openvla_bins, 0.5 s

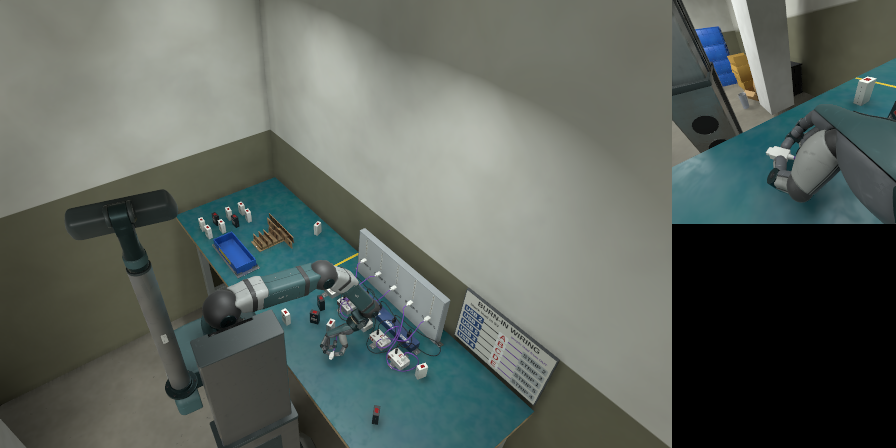R -16 510 1825, -17 98 -10, -96 -14 24, 5, tips 18 33 107, 18 59 109, 6 45 63. Base. Camera 1617, 1 -76 -65

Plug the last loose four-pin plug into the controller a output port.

141 71 114 155 159 82 0 128 130 127 128 127 127 128 128 127 128 128 128
